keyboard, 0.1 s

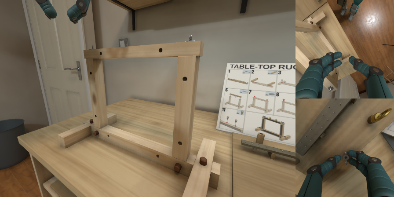R 719 240 183, -2 100 4, -28 -5 96, 18, tips 0 -18 146, 12 17 147, -12 17 146. L -152 -90 265, -1 100 0, -91 -1 -41, 17, tips 0 19 145, 12 -15 146, -12 -16 146. Base. Head 0 15. Camera 267, 0 27 96, 100 0 0

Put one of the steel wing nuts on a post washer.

-
